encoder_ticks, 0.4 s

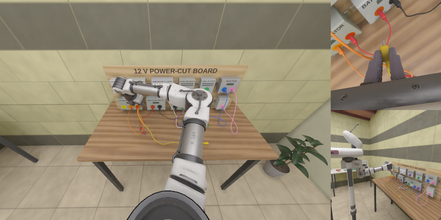R joints 21 102 -91 95 71 -91 97, 822 197 996, 48 -19 -86, -39 -92 -1, 13. Torso joints 638. Base. Camera 255 5 1438, 76 4 -65, 6 -100 0
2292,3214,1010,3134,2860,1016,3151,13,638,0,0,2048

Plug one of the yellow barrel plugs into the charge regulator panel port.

2184,3162,958,3046,2802,1137,3021,0,637,0,0,2048
